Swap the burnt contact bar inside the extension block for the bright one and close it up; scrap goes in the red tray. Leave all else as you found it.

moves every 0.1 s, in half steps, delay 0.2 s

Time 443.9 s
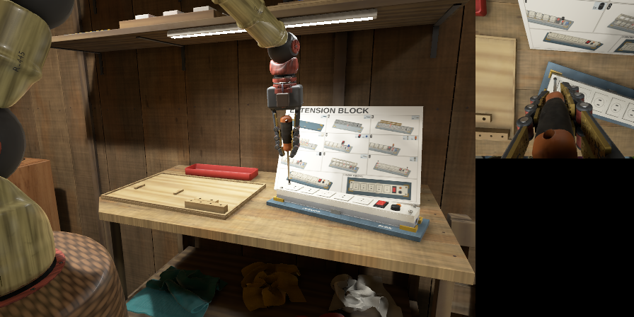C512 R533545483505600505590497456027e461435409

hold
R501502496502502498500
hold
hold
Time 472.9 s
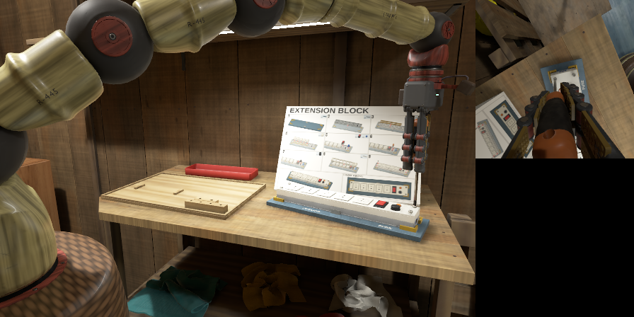C512 R600545435499600500412499452027e503465395

R500500498502616500500
R501500496502616500500
R499500496500616498500
R499500496500616498500
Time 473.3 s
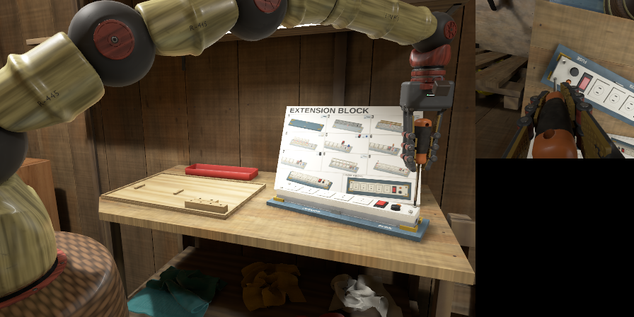C512 R601545435499600500407499537027e504467394

R497500495500616498500
R497500495502616500500
R497500495502616498500
R495500495502618498500
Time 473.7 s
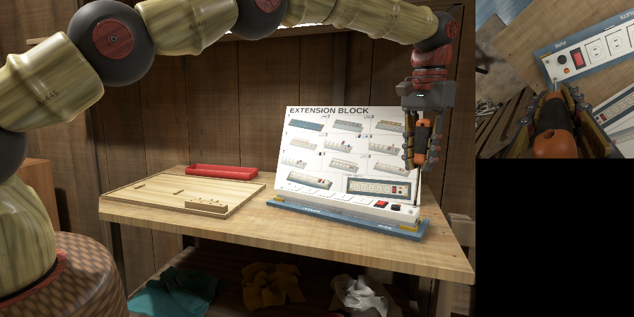C512 R601545434500600500468500595027e504466394

R495500495500618498500
R495500497500616498500
R493500496500616498500
R493500496502616498500
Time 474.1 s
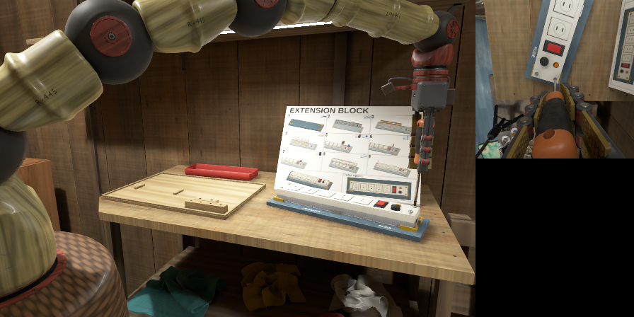C512 R601545433500600500552500585027e503465394

R492500498502616498500
R492500500500616498500
R492500500500616498500
R493500503500616498500
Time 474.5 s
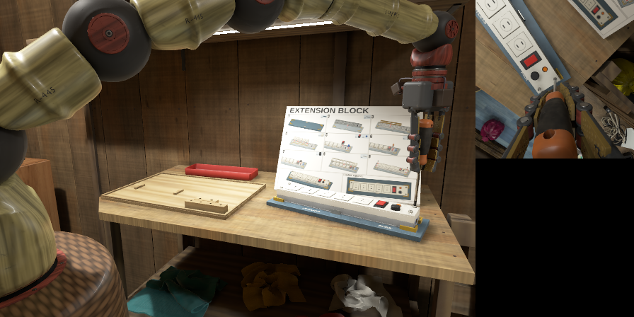C512 R600545432500600500597500526027e503464393

R494500501500608498500
R496492501500564498500
R498484500500510498500
R498482498500450500500
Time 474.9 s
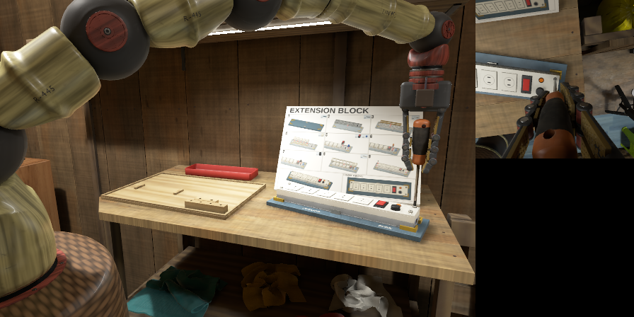C512 R599545433500600499583500445027e502463394

R499486496500406498500
R499494496500388500500
R500494498500386500500
R502496498500386500500
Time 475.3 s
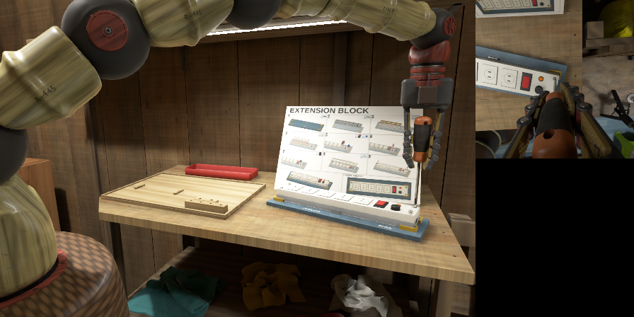C512 R600543433501600500598499480027e502462393

R502496500500386500500
R500496500500386500500
R500496502500386500500
R498496502500386498500
